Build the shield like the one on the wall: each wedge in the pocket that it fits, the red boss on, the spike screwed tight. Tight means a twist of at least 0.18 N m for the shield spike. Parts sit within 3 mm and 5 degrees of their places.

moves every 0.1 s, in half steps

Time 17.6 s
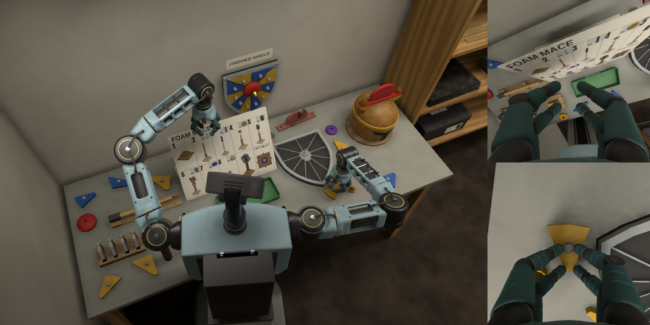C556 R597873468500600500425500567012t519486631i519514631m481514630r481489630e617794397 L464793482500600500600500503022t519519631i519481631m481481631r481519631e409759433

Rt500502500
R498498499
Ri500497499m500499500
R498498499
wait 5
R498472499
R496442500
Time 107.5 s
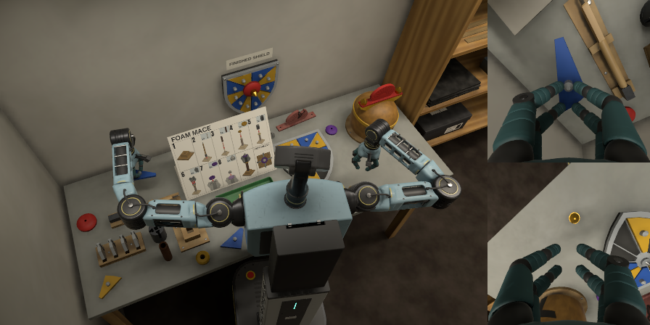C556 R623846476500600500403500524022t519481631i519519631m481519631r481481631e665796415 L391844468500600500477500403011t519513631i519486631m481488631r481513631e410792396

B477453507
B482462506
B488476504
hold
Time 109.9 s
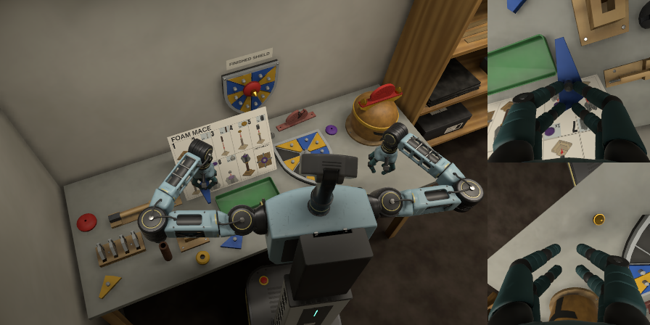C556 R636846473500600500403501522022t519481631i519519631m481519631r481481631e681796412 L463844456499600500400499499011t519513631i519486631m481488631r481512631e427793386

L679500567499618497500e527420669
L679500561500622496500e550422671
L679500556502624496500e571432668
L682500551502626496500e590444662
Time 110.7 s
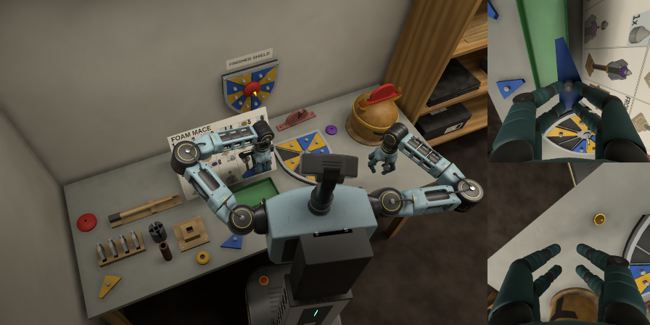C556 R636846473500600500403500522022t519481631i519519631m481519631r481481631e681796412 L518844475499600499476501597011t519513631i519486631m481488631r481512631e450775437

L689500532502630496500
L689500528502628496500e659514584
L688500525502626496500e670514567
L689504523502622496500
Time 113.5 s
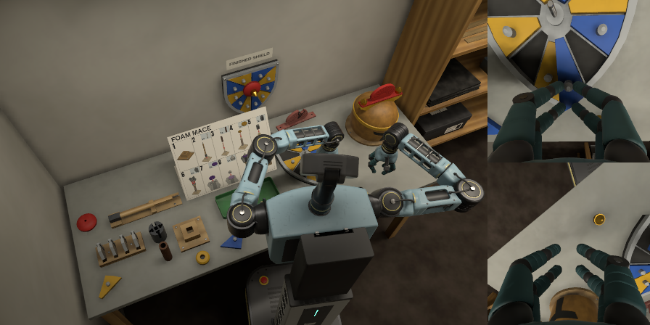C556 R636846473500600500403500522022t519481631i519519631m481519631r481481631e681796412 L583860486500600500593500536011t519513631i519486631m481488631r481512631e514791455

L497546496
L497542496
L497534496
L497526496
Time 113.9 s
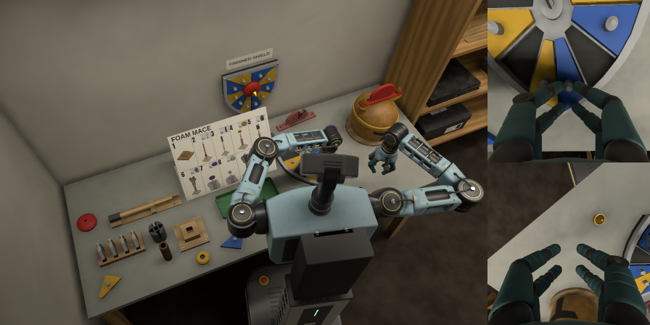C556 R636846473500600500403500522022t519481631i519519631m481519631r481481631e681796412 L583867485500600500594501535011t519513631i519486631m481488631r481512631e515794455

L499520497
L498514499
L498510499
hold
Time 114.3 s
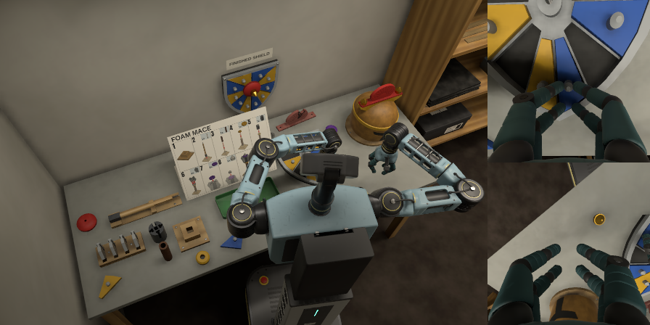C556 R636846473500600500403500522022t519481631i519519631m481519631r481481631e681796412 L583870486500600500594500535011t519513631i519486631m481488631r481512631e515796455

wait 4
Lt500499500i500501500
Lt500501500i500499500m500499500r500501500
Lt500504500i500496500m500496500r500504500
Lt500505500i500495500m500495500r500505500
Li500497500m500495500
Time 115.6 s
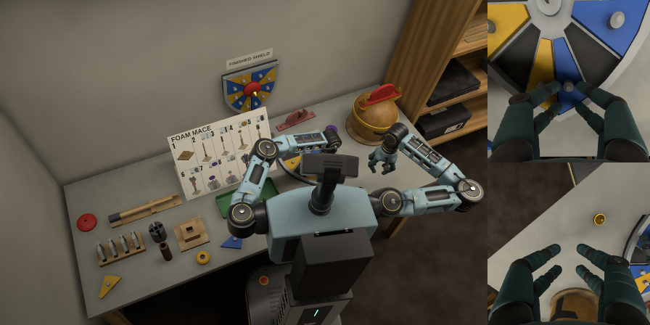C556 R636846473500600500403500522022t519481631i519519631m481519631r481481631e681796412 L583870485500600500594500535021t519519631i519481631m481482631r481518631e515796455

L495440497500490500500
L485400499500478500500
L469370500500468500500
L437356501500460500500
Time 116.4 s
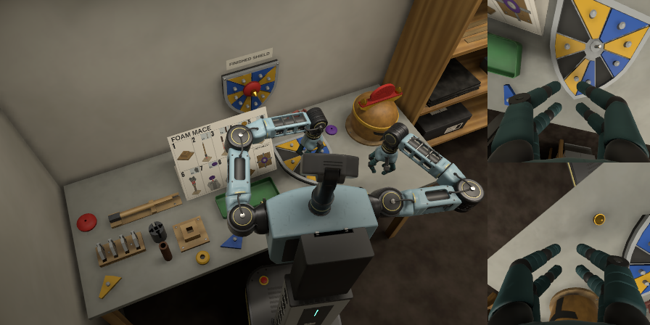C556 R636846473500600500403500522022t519481631i519519631m481519631r481481631e681796412 L565839485501600500577499564022t519519631i519481631m481482631r481519631e493778456

L320474468499450502500
L317490460498450504500e335482446
L316496453497450501500m500499500e338492430
L319498447497450501500e344496413
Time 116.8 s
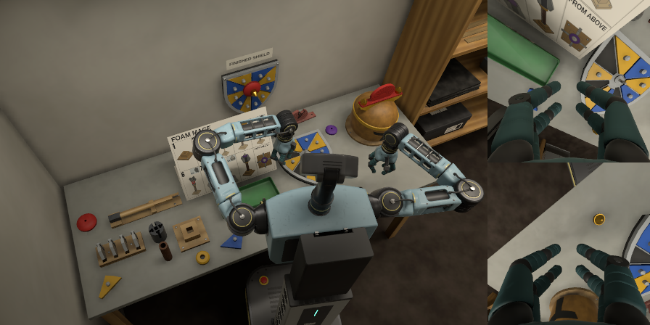C556 R636846473500600500403500522022t519481631i519519631m481519631r481481631e681796411 L533835479501600501555499584022t519519631i519481631m481481631r481519631e466775448

L321500442497452501500e350504396
L322502436497452501500
L324502432496452503500
L326502428496450503500
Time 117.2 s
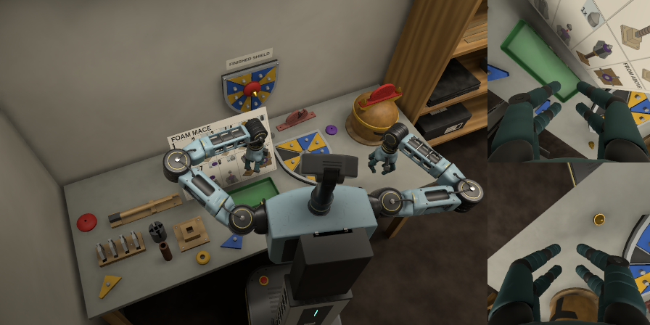C556 R636846473500600500403500522022t519481631i519519631m481519631r481481631e681796411 L506835469501600501531499595022t519519631i519481631m481481631r481519631e443776430

L328500425496450503500
L329500421497450501500
L331500418497450501500
L332502416499450502500
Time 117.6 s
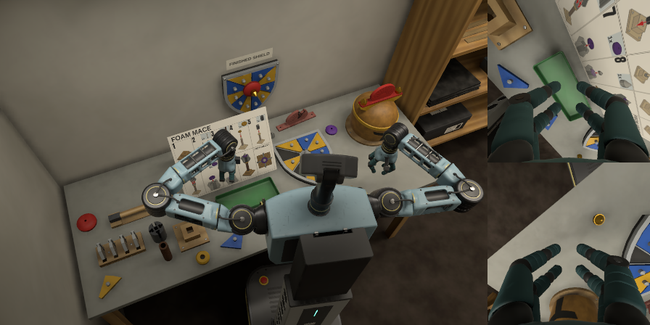C556 R636846473500600500403500522022t519481631i519519631m481519631r481481631e681796411 L480835457502600501505499600022t519519631i519481631m481481631r481519631e429785403

L334502412498450504500
L335502409496450503500
L336502407496450503500e524576345
L340502404497450501500e537562356
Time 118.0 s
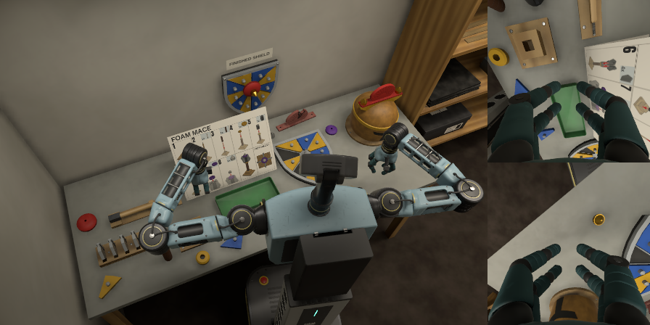C556 R636846473500600500403500522022t519481631i519519631m481519631r481481631e681796412 L454835443501600501478499598022t519519631i519481631m481481631r481519631e428797375

L342504400497452501500e546534364
L343504397497452501500e550496380
L343500392496450503500e552462389
L345498389498450504500e552440403
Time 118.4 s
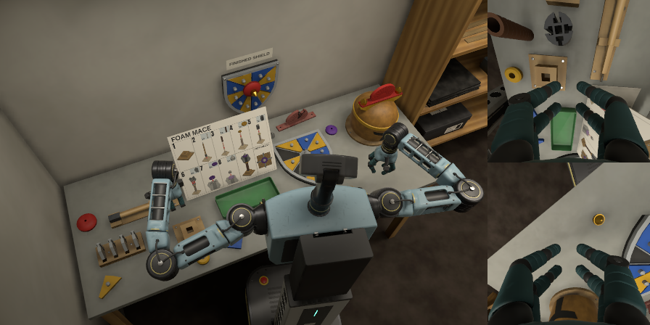C556 R636846473500600500403500522022t519481631i519519631m481519631r481481631e681796412 L430836428503600501453501588022t519519631i519481631m481481631r481519631e436800355

L346496387497450505500e546444420
L348496383497450505500
L350498383498450504500
L355500378498450504500
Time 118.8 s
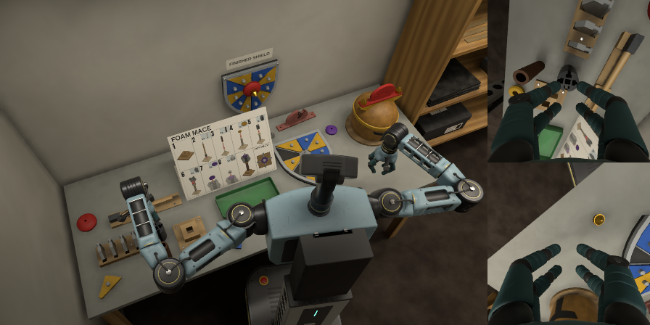C556 R636846473500600500403500522022t519481631i519519631m481519631r481481631e681796412 L407836410502600501431501573022t519519631i519481631m481481631r481519631e443793345

L359500373499452502500e516494481
L365500367498452504500e510494489
L369506363498450504500e504496495
L381524362496450503500e499498502
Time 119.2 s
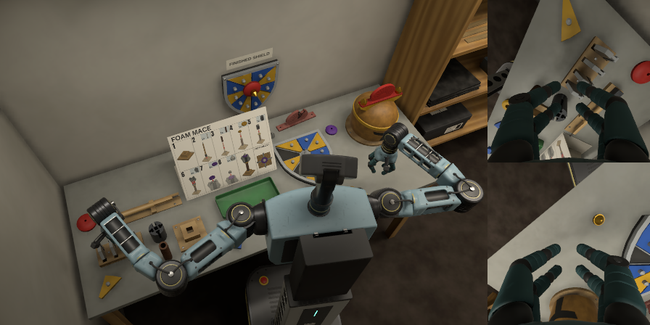C556 R636846473500600500403500522022t519481631i519519631m481519631r481481631e681796412 L386836390501600501415501552022t519519631i519481631m481481631r481519631e445792342

L394548366497452501500e495508506
L417578384496456503500
L441598407498460504500
L464604438498468504500
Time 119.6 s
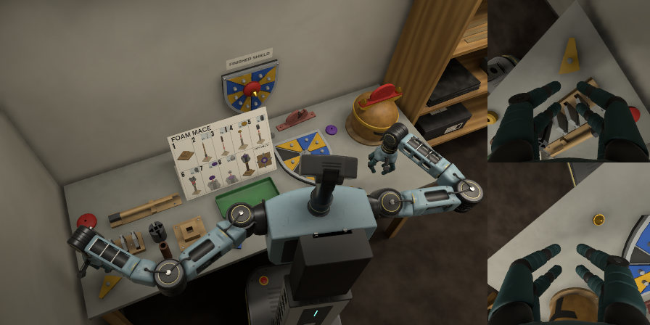C556 R636845473500600500403500522022t519481631i519519631m481519631r481481631e681796412 L374848372501600501405501531022t519519631i519481631m481481631r481519631e444793344

L481598462498476504500
L490582480498484504500
L495564491497490501500e500522504
L500544496499494502500e499518502
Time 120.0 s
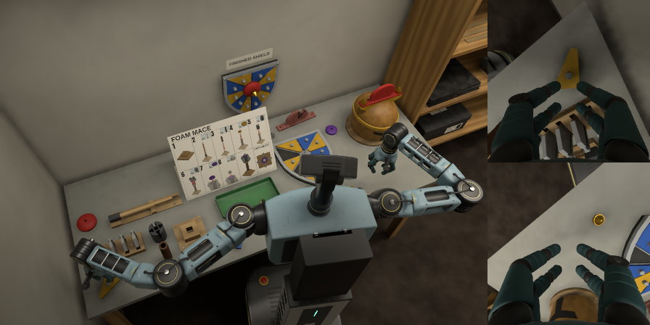C556 R636846473500600500403500522022t519481631i519519631m481519631r481481631e681796412 L372860369501600501403500523022t519519631i519481631m481481631r481519631e444797344

L501528498e499516502
L501516498500498500500
L501506498500498500500
hold
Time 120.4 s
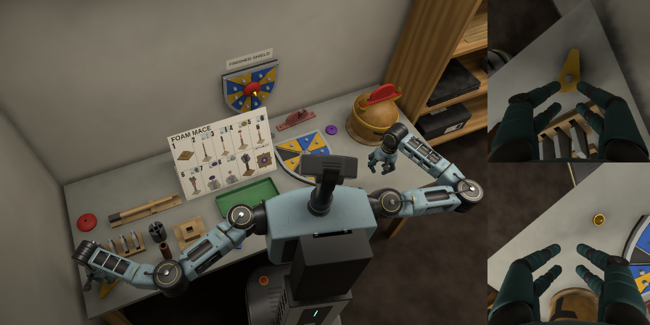C556 R636846473500600500403500522022t519481631i519519631m481519631r481481631e681796412 L372863369501600500402500521022t519519631i519481631m481481631r481519631e443799345

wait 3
L502500501
L504500502
hold
hold
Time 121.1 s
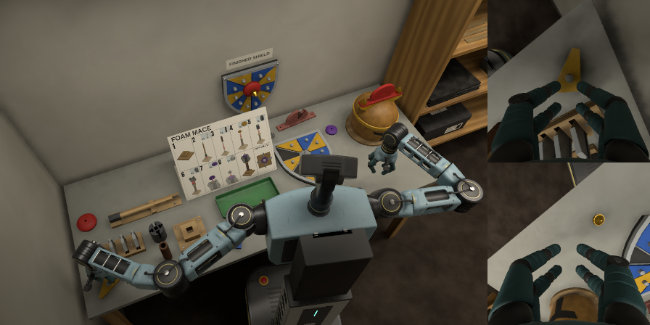C556 R636846473500600500403500522022t519481631i519519631m481519631r481481631e681796412 L372864369500600500402500521022t519519631i519481631m481481631r481519631e444799345

hold
L502512501
L501526503
L501540503
L499544502
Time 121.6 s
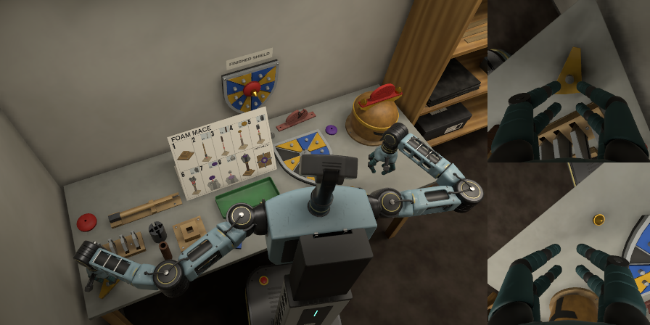C556 R636846473500600500403500522022t519481631i519519631m481519631r481481631e681796412 L372867369501600500402501521022t519519631i519481631m481481631r481519631e443800345

L500538500
L502528501
hold
hold
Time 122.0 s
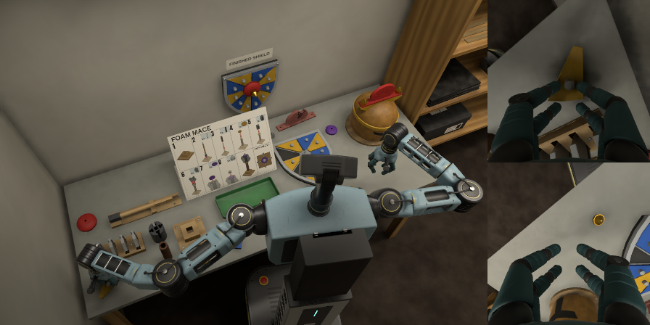C556 R636846473500600500403500522022t519481631i519519631m481519631r481481631e681796412 L372872369501600500402501521022t519519631i519481631m481481631r481519631e443801346

hold
L500500500t500496500i500505500m500504500r500496500
hold
Lt500496500i500505500m500504500
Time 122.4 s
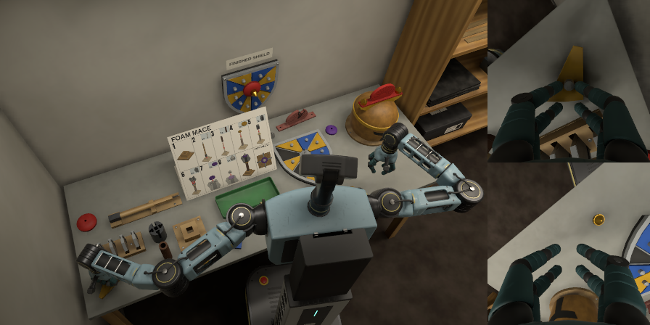C556 R636846473500600500403500522022t519481631i519519631m481519631r481481631e681796412 L372872370501600500402500521015t519515631i519485631m481484631r481516631e443801346

Lt500499500i500501500m500501500r500499500
Lt500499500i500502499m500502500r500498500
Li500503499
Lt500498500
hold
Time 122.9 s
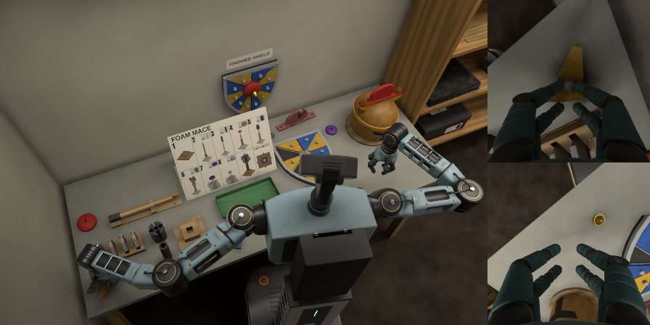C556 R636846473500600500403500522022t519481631i519519631m481519631r481481631e681796412 L372872370500600500402500521013t519515631i519486631m481486631r481514631e443801346

Lm500501500r500499500
Lt500498499
hold
hold
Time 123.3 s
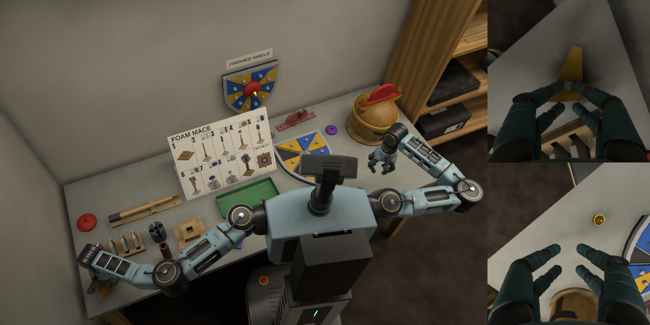C556 R636846473500600500403500522022t519481631i519519631m481519631r481481631e681796412 L372872370500600500402500521012t519514631i519486631m481486631r481513631e443801346

L501470498
L501440498e507486490
L503406499
L503388499
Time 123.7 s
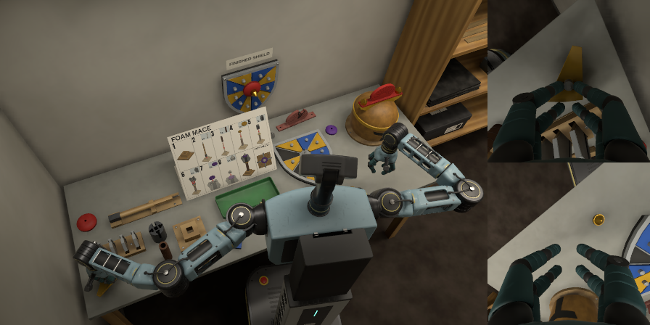C556 R636846473500600500403500522022t519481631i519519631m481519631r481481631e681796412 L372863369500600501402500521012t519514631i519486631m481487631r481513631e443799345

L503390499
L502402501
L502424501
L502442501e496488503
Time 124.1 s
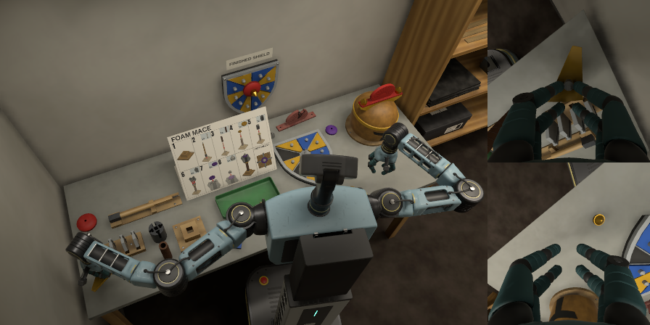C556 R636846473500600500403500522022t519481631i519519631m481519631r481481631e681796412 L372849369500600500402500521012t519514631i519486631m481487631r481513631e444794344

L500462500
L500476500
hold
hold
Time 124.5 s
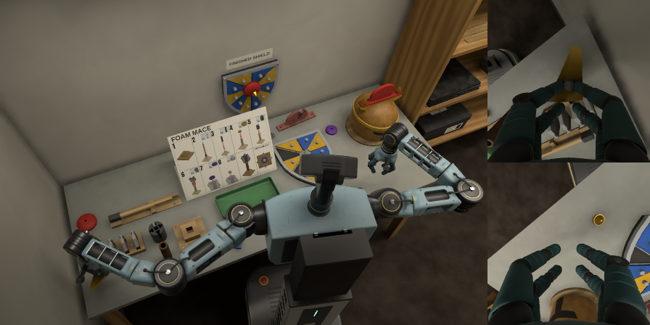C556 R636846473500600500403500522022t519481631i519519631m481519631r481481631e681796412 L372845369500600500402500521012t519514631i519486631m481487631r481513631e444793344

hold
hold
B500497500
B498488500
B496476501
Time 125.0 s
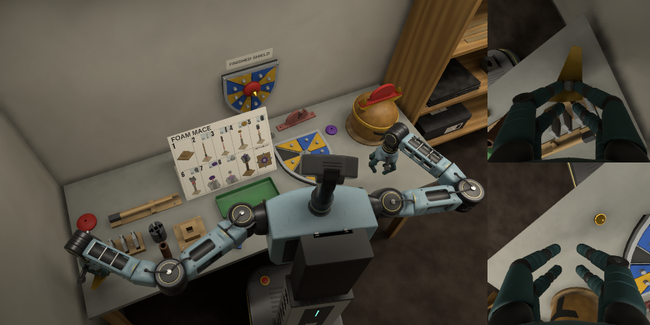C556 R638845473501600500403501522022t519481631i519519631m481519631r481481631e683796412 L374846370501600500402501521012t519514631i519486631m481487631r481513631e445793344

B494462502
B493451502
B491442502
B490437502
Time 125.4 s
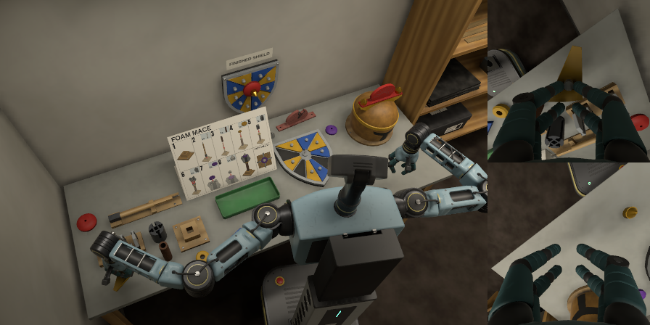C556 R659846473500600500402500522022t519481631i519519631m481519631r481481631e701796411 L396844368500600500402500520012t519514631i519486631m481487631r481513631e465793343

B490434503
B491435503
B491439502
B491445502
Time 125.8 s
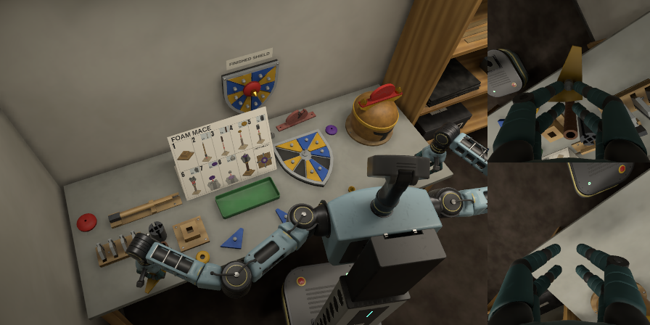C556 R685846473500600500402500521022t519481631i519519631m481519631r481481631e728796412 L423844366500600500402500519012t519514631i519486631m481487631r481513631e491793342

B493453502
B495464502
B497477500
B498490500
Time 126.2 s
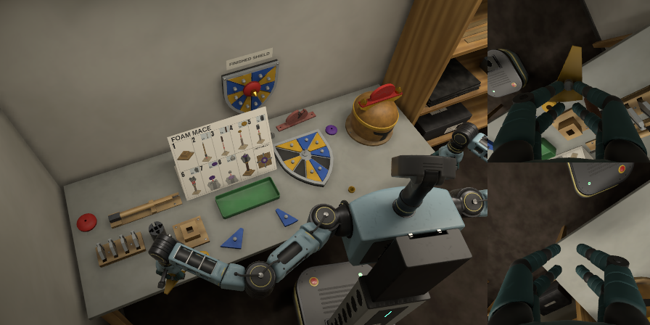C556 R699846473500600500402500521022t519481631i519519631m481519631r481481631e744796413 L437844365500600500402500519012t519514631i519486631m481487631r481513631e508793341

hold
hold
hold
hold
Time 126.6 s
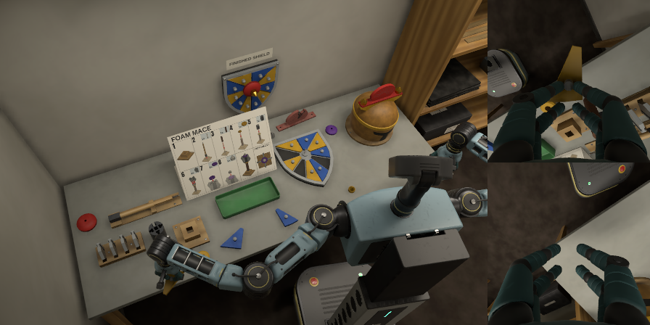C556 R698845473501600500402501521022t519481631i519519631m481519631r481481631e744796412 L435845365501600500402501519012t519514631i519486631m481487631r481513631e508793341

hold
L523496518500504500500
L544496537500510500500
L576496564500520500500
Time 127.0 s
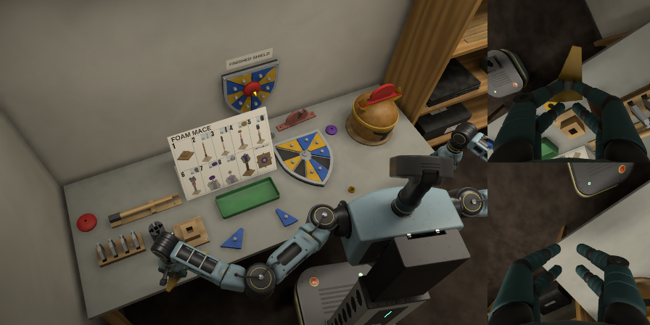C556 R698845473500600500402500521022t519481631i519519631m481519631r481481631e744796412 L439845368500600500402500522012t519514631i519486631m481487631r481513631e509793340

L604496584500528500500e535506466
L624498601500536500500e534506467
L635498610501540498500e528506474
L640500615501542498500e520506483
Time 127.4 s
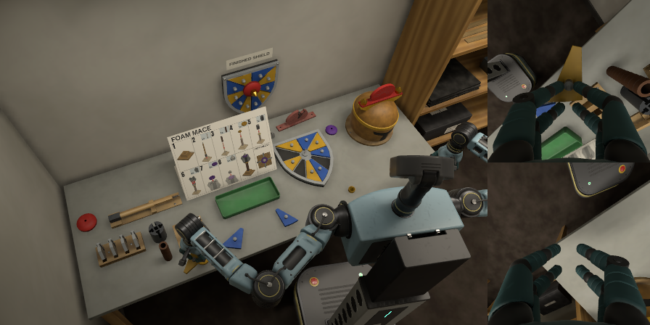C556 R698846473500600500402500521022t519481631i519519631m481519631r481481631e744796413 L455844382499600500407499537012t519514631i519486631m481487631r481513631e515793334

L640500615502544496500e504506497
L642500616502544496500e492506507
L642500616502544496500e480504517
L642500616501544498500e465504534
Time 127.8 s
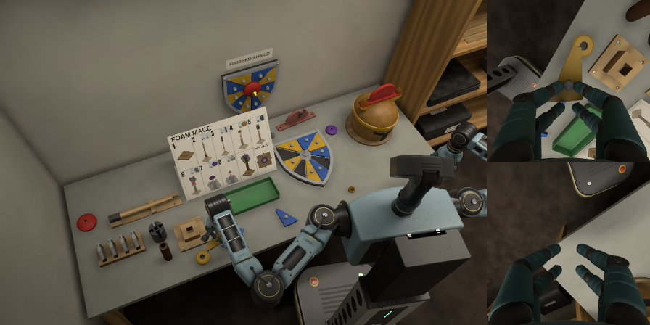C556 R698846473500600500402500521022t519481631i519519631m481519631r481481631e744796413 L479844403500600500420500560012t519514631i519486631m481487631r481513631e514794335

L642500616501544498500e453502546
L642500616501544498500e440500569
L642500616502544496500e431496587
L642500616502542496500e425494608
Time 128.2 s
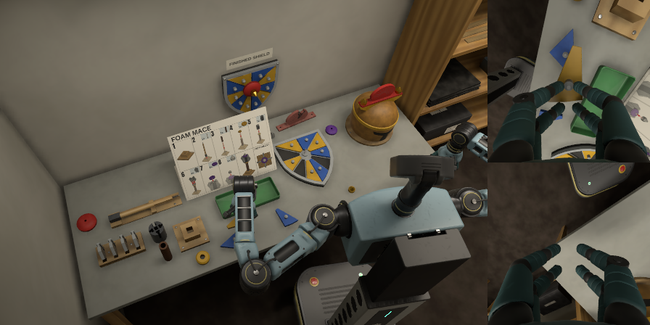C556 R698846473500600500402500521022t519481631i519519631m481519631r481481631e744796412 L500844421500600500436500577012t519514631i519486631m481487631r481513631e506794344

L642500614501544498500e424494632
L642500614501544498500
L642500614501544498500
L642500616501542498500
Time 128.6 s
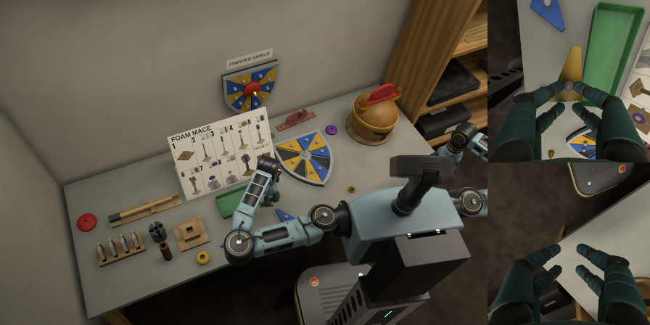C556 R698846473500600500402500521022t519481631i519519631m481519631r481481631e744796412 L521844440499600499456500590012t519514631i519486631m481487631r481513631e494793366

L643500617502542496500
L643498617502544496500
Re499500502 L644500615502544496500e528494703
L644500615501544498500
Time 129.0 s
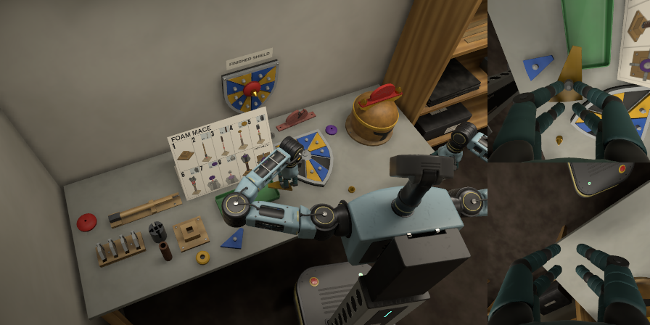C556 R698846473500600500402501521022t519481631i519519631m481519631r481481631e744796412 L543844459500600499477501597012t519514631i519486631m481487631r481513631e492792398

L644500615503544499500
L642500614503544499500
L642502614503544499500
L642508614503542499500
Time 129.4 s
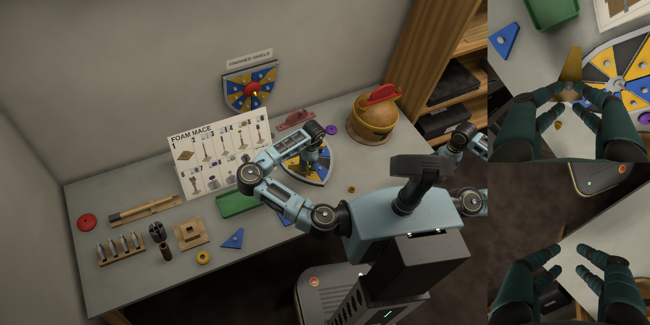C556 R698846473500600500402500521022t519481631i519519631m481519631r481481631e744796412 L564845477500600498501502600012t519514631i519486631m481487631r481513631e503792426

L639514612503542499500
L628522603504538497500
L614528591504534497500
L592536572504528497500
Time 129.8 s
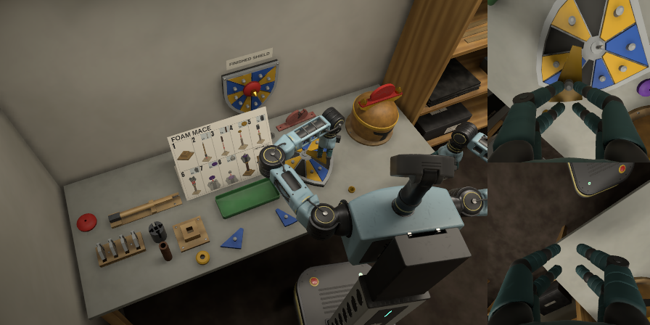C556 R698846473500600500402500521022t519481631i519519631m481519631r481481631e744796412 L584848494500600498521502598012t519514631i519486631m481487631r481513631e522793445

L569542554503520499500
L543544534503514499500
L522544519
L509534509503506499500
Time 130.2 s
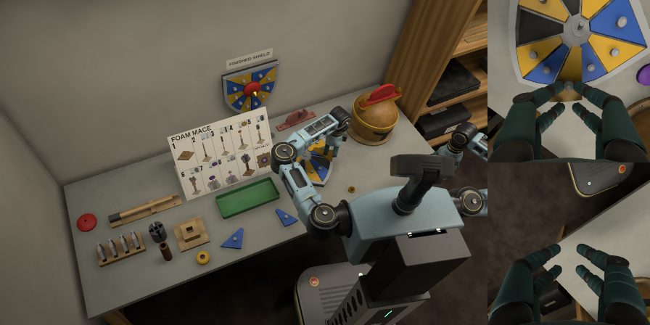C556 R698846473500600500402500521022t519481631i519519631m481519631r481481631e744796412 L591854500500600498528502596012t519514631i519486631m481487631r481513631e533796450

L502526501
hold
hold
hold
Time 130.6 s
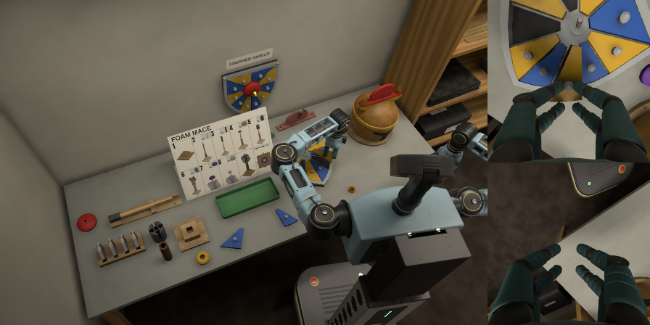C556 R698846473500600500402500521022t519481631i519519631m481519631r481481631e744796412 L591857500500600499530501595012t519514631i519486631m481487631r481513631e533798450

L498500499
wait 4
L497498496
hold
hold
L497500496
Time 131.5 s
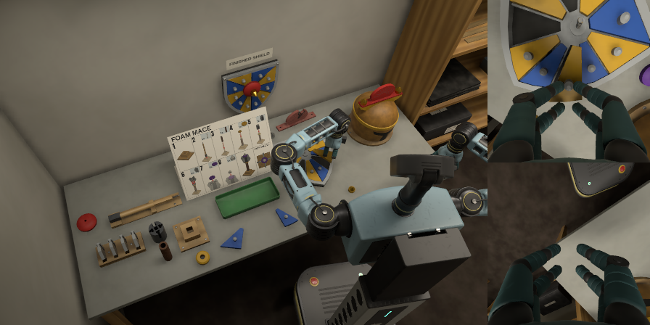C556 R698846473500600500402500521022t519481631i519519631m481519631r481481631e744796412 L591857500500600499530501595012t519514631i519486631m481487631r481513631e533798450

hold
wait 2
L496514498e502500501
L495530497
L495544497
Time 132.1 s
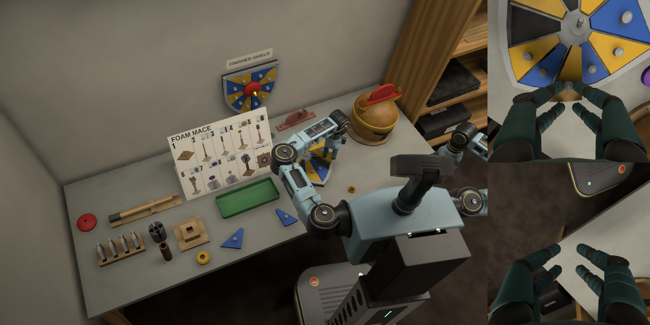C556 R698846473500600500402500521022t519481631i519519631m481519631r481481631e744796412 L591859500500600499530501596012t519514631i519486631m481487631r481513631e533798450

L495548496
L495544496
L497538496
L498528499
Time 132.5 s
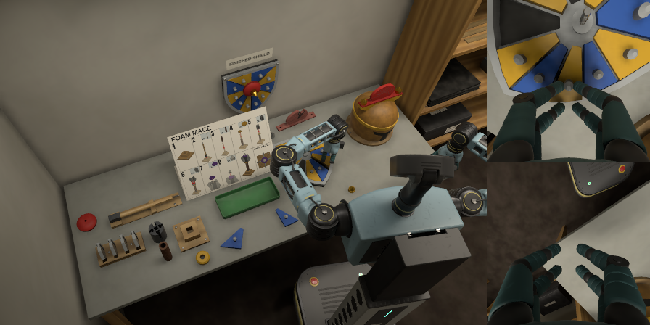C556 R698846473500600500402500521022t519481631i519519631m481519631r481481631e744796412 L590866500500600499530501596012t519514631i519486631m481487631r481513631e533801450

L499522497
L499516497
L499510497
hold
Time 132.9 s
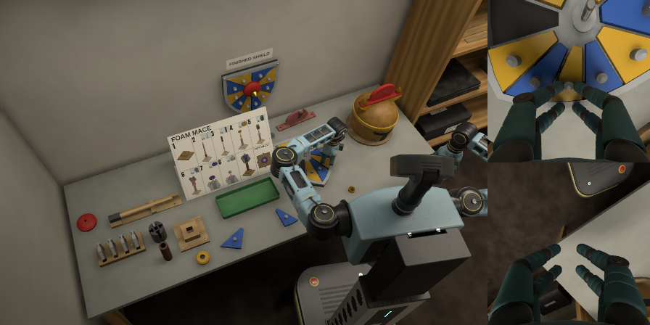C556 R698846473500600500402500521022t519481631i519519631m481519631r481481631e744796412 L590870500500600499530501596012t519514631i519486631m481487631r481513631e533802450

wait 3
Lt500499500i500501500
Lt500499500i500499500
Lt500502500i500498500m500498500r500502500
Lt500504500i500496500m500496500r500504500
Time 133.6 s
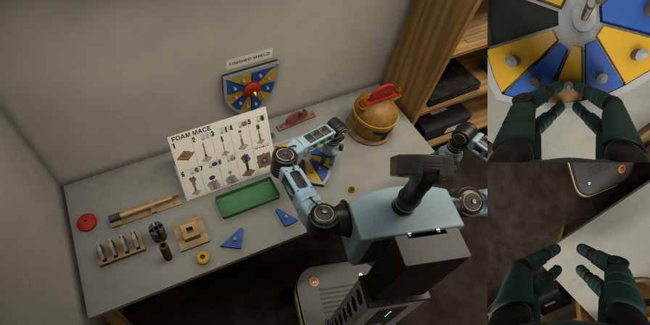C556 R698846473500600500402500521022t519481631i519519631m481519631r481481631e744796412 L590870500500600499530501595014t519515631i519485631m481486631r481514631e534802450

Lt500504500m500496500r500504500
Lt500503500m500497500r500503500
Li500498500m500498500r500502500
Lt500501500m500498500r500502500
L497484496500504500500
L497456496500506500500
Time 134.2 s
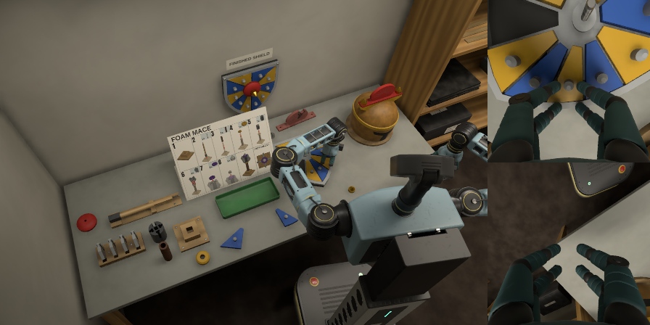C556 R698846473500600500402500521022t519481631i519519631m481519631r481481631e744796412 L590870500500600499530501595021t519518631i519481631m481482631r481518631e533802450

L485422486501516498500
L466392470499526497500
L434388443498538495500
L403404415496548494500
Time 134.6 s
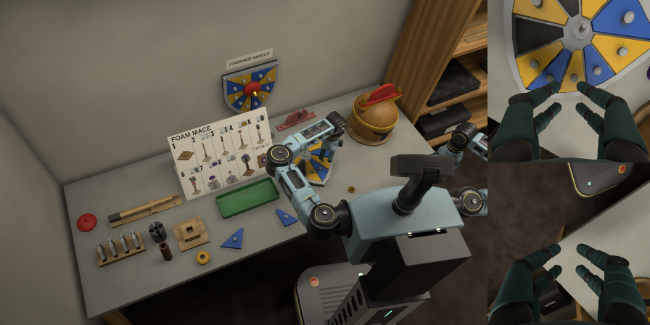C556 R698846473500600500402500521022t519481631i519519631m481519631r481481631e744796412 L586856496501600499541500591022t519519631i519481631m481481631r481519631e527796447

L379436392495554493500
L366464379494556495500
L359484373494556495500
L358494371493556496500
